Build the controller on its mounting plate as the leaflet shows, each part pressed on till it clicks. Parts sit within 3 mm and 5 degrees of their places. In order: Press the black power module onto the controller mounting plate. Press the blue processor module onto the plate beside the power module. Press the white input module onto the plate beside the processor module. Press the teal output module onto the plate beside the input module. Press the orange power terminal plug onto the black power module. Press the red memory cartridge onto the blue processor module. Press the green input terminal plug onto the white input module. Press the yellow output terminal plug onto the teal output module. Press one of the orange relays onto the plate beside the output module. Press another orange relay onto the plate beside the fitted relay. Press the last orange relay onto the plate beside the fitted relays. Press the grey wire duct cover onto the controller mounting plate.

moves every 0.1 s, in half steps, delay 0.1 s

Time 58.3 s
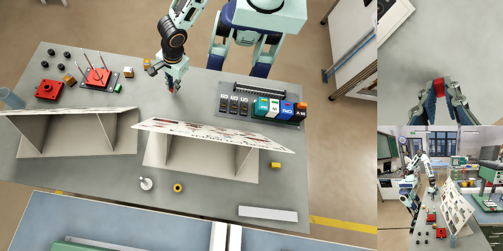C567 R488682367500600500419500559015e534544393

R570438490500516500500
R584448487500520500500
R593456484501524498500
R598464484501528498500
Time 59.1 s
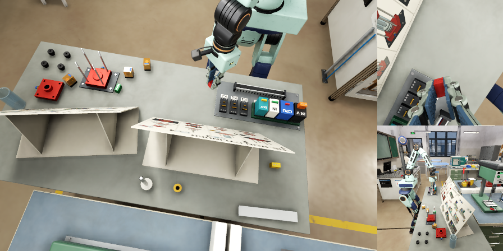C567 R526662361499600500444500583015e564527404

R602488482501536498500
R601492484499536497500
R602494485498534499500
R602496485498534499500
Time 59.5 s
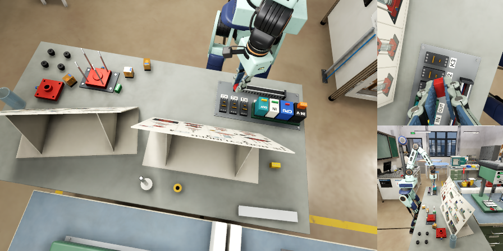C567 R549660357499600500469500595015e575525408

R603500483498534499500
R604502482499534497500
R601504484499530497500
R601506484498528499500
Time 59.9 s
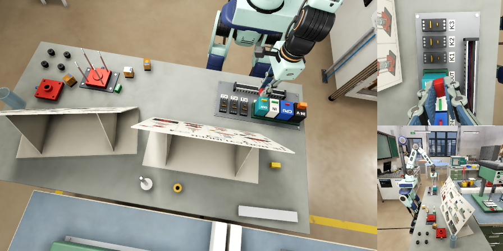C567 R572660354499600500493500600015e585524411

R601508484498526499500
R588510485498522499500
R574514487499516497500e546516493
R549520492499510497500e535516488
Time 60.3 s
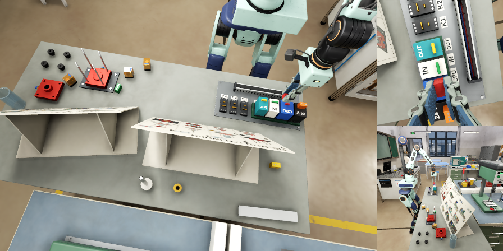C567 R592662351499600500511500599015e595527410

R524530497e520516482
R506526499e507512483
R499512502500500500500e498504492
Re498500499
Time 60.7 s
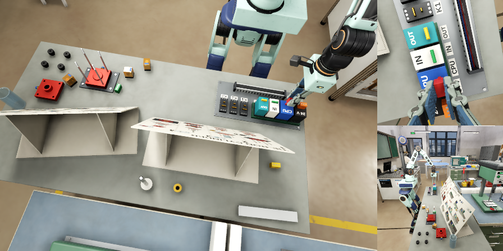C567 R597667350500600500515500599015e601530406

hold
hold
R498504499501500498500
R496510499
R497514501
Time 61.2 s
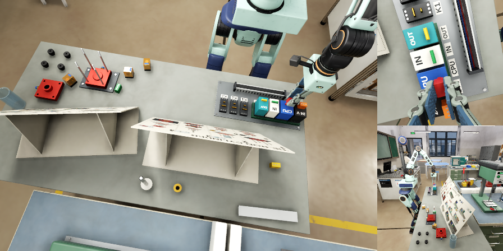C567 R597668350500600500515500599015e600530406

R502516501
R500518500
R500524500
R500528500
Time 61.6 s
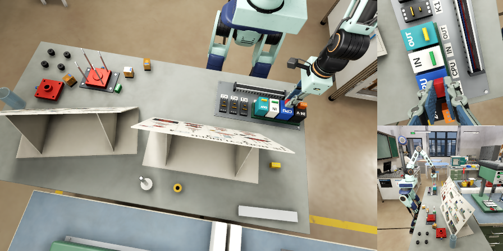C567 R597670350500600500515500599015e601532404

R500526500
R500524500
hold
R500526500
hold
R500522500
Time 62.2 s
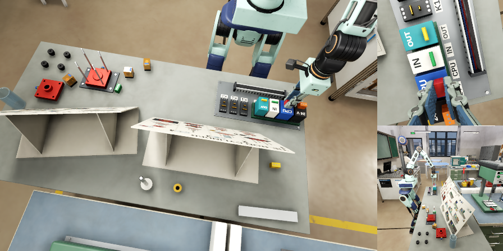C567 R597671350501600500515500599015e601532403

R500510500
R500500500
R500496500
R500496500500500500500
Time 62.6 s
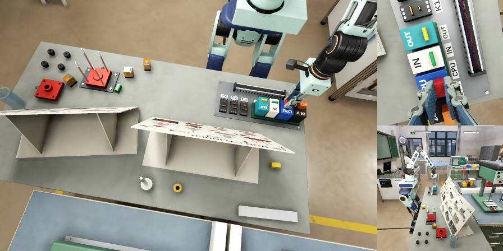C567 R597671350501600500515500599015e601532403

hold
hold
R500496500500500500513
hold
hold
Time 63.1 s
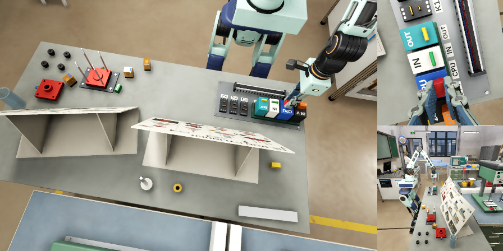C567 R597671350501600501515499599016e601532403

hold
hold
hold
R500490500
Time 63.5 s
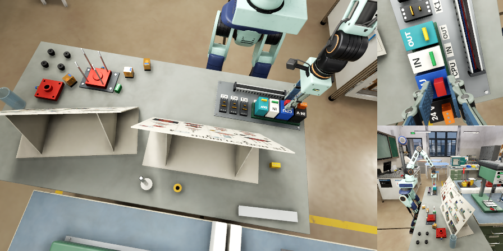C567 R597671350501600500515499599028e601532404

R500472500
R487456501500498500500
R466452504500494500500
R439458507500490500500
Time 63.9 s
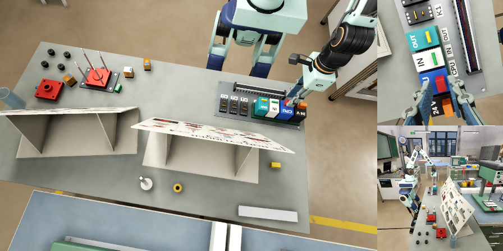C567 R595664350501600500513500599028e599529408

R411464510500484500500
R390472512502478501503
R380478513502474501500
R377484513502472501500
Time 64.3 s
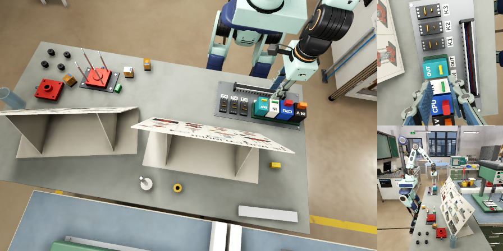C567 R574656353501600500499500600031e588524412

R376486515502470501500
R376488515502468501500
R377492513502466501500
R375494514501464503500
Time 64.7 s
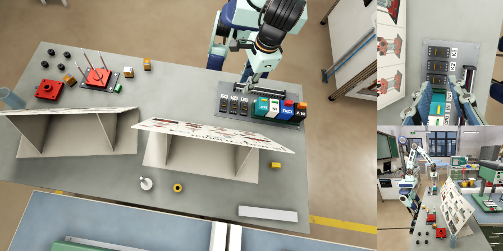C567 R543653356501600500473500596031e574523411

R377496513501464503500
R377498513502464501500
R375500514500464500500
R375500514499462502500e447520471
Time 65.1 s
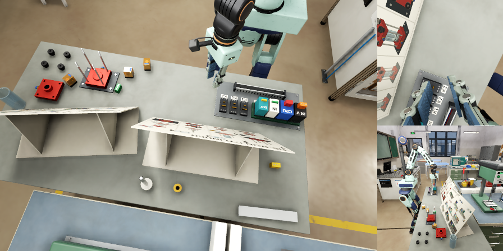C567 R519652358501600501451500587031e566525407

R376500515501462503500
R377502513501464503500
R376504515499464502500
R379504514500464500500
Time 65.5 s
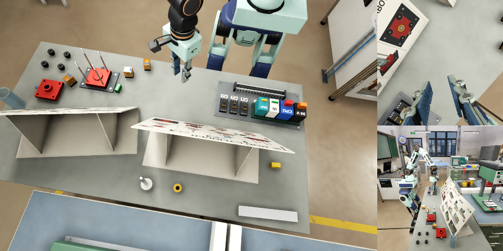C567 R492653361501600500428500570031e553531401

R377504513500466500500
R376506512499468502500
R375508514499468502500
R376508515501470503500
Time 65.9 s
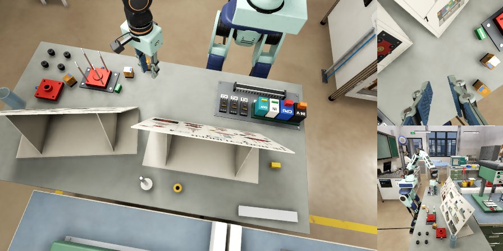C567 R465653364501600500413501549031e535540398

R380510513501474503500
R394512510499480502500
R411516510499484502500
R433518506498488503500
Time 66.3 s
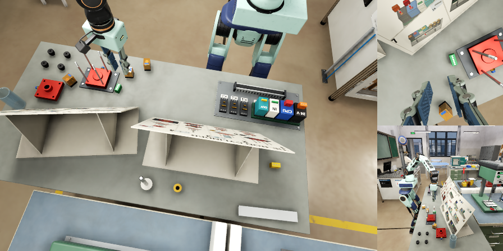C567 R440656367501600501405501532031e517554398

R460520502498494503500
R480518501499498502500
hold
hold
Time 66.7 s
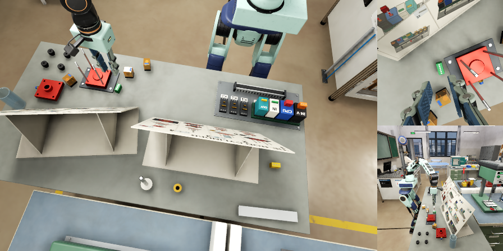C567 R432660368501600500404500528031e509563399

hold
hold
hold
R500522500500498500500
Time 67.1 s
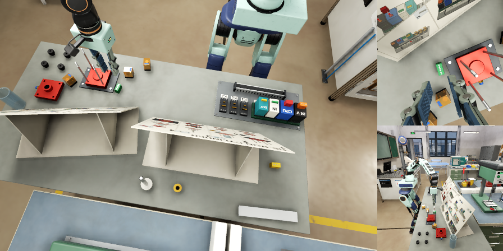C567 R432660368500600500404500528031e509562399

R501544498
R499556497e495526487
R500556500
R500556500
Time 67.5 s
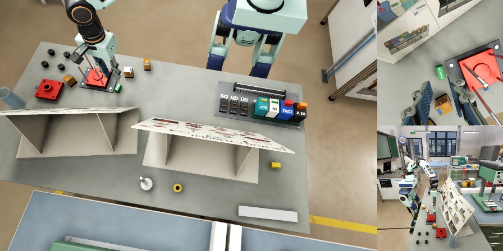C567 R432669368500600500404500527031e508566398

R499556502
R498556499
R500556500
R500550500
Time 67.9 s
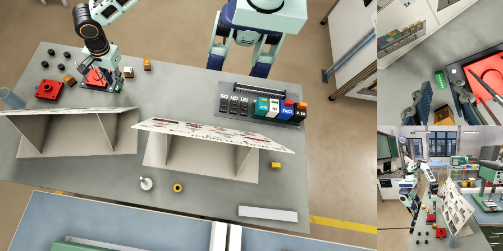C567 R432683368500600500404500527031e505574396

R500540500
R500522500
hold
hold
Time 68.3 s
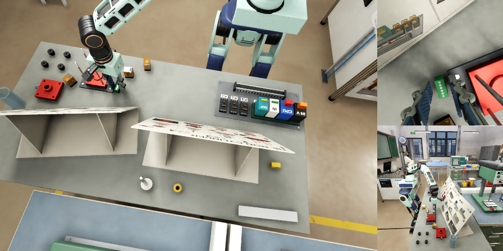C567 R432688368500600500404500527031e504577396

hold
R501480498
R501454498500500500497
R500426500
R499410502500500500495
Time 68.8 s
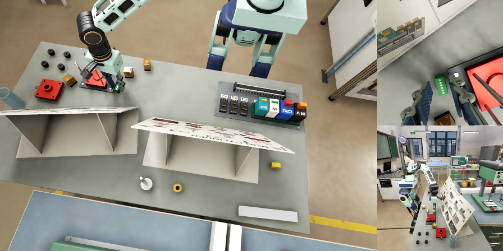C567 R432684367500600500404500527031e505574396

R500408500
R500418500
R499440502
R498468503
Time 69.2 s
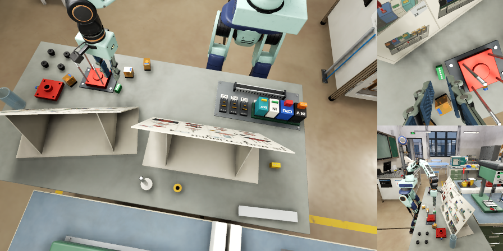C567 R432665368499600500404499527026e508564398

R501514503
R500552500500498500497
R500574500
R500576500500500500500
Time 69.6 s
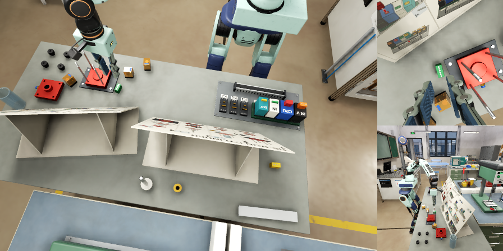C567 R432666368500600500404500527025e508565399

R500562500
R500544500
R500522500
hold
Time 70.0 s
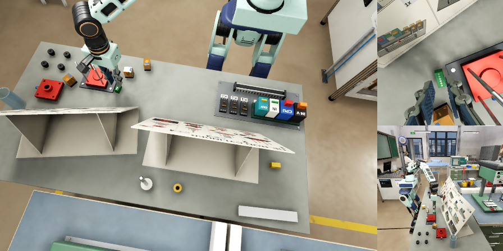C567 R431679368500600500404500527023e505572397

hold
hold
R500516500e498512492
R499534497
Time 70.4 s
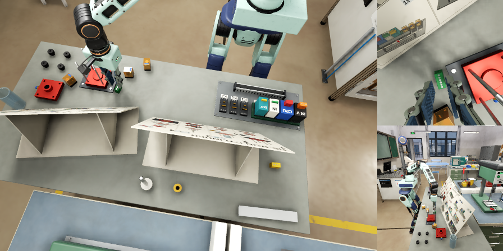C567 R432681368500600500404500527023e505572397

R499538497
R500530500
R502516501
R500506500
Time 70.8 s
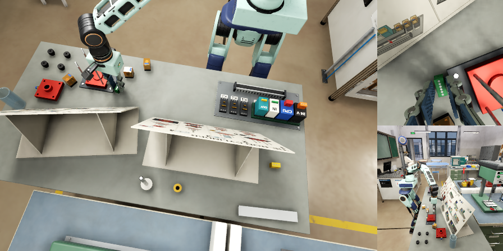C567 R432688368500600500404500527023e504576396

hold
hold
R500500500500500500477
hold
hold
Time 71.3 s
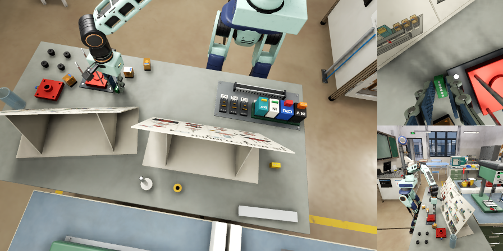C567 R431688368500600500404500527021e504577396

hold
hold
hold
R500496500
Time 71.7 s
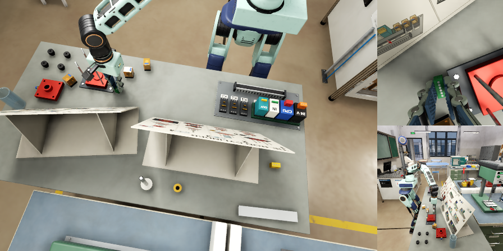C567 R431688368500600500404500527015e504577396

R500480500
R504460501
R524440497500504500500
R547432495500510500500
